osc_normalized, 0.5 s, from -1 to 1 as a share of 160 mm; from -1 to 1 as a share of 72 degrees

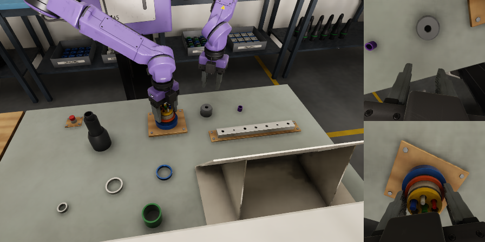R 483 61 56, 0 0 -100, 50 -87 0, 65. L 410 254 92, 0 0 -100, -57 -82 0, 42. Base. Camera 1044 -5 601, -67 15 -72, 23 97 -2

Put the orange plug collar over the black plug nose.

[0.000, 0.000, 0.000, 0.000, 0.000, 0.000, -0.68, 0.000, 0.000, 0.000, 0.000, 0.000, 0.000, 0.10, 0.000, 0.000, 0.000]
